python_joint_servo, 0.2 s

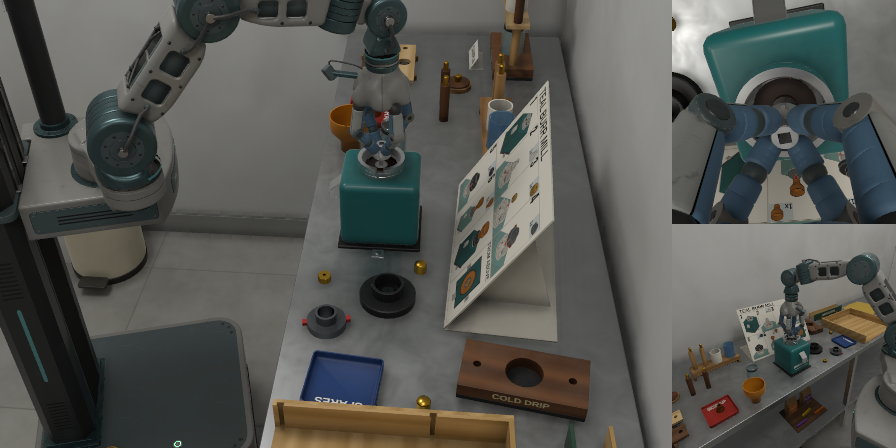R joints 71 -76 32 76 1 72 -14, 564 -124 205, 0 0 -100, 95 31 0, 14, tips 0 -16 157, 17 0 157, 0 17 157, -16 0 157. Torso joints 585. Base. Camera 288 -1358 1057, 11 76 -64, 98 -18 -3
arm.servo_j([1.247, -1.325, 0.558, 1.323, 0.011, 1.262, -0.251])
arm.gripper.move(0.014)
arm.move_thumb(0.000, -0.016, 0.157)
arm.move_index(0.017, 0.000, 0.157)
arm.move_middle(0.000, 0.017, 0.157)
arm.move_ring(-0.016, 0.000, 0.157)
torso.move(0.585)
base.move(0.000, 0.000, 0.000)

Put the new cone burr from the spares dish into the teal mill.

arm.servo_j([1.250, -1.327, 0.564, 1.331, 0.010, 1.247, -0.250])
arm.gripper.move(0.000)
arm.move_thumb(0.000, 0.002, 0.147)
arm.move_index(-0.012, -0.002, 0.138)
arm.move_middle(0.000, -0.010, 0.140)
arm.move_ring(0.013, -0.002, 0.138)
